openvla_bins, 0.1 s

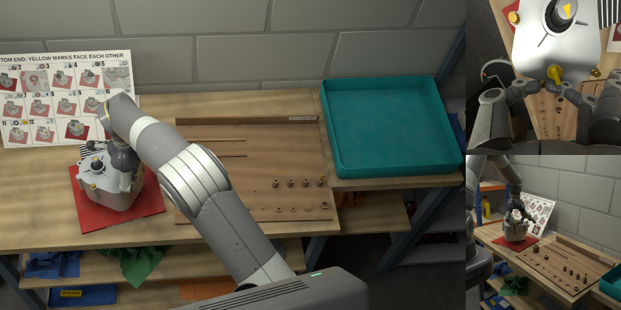R -274 56 1472, -5 54 84, 11 -83 54, 6, tips 0 -16 158, 30 122 159, 0 13 161, -30 124 157. Base. Camera 1441, 4 -54 -84

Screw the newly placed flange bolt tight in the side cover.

128 128 128 128 131 132 6 128 126 127 128 128 128 128 130 127 128 128 128 128 128 128
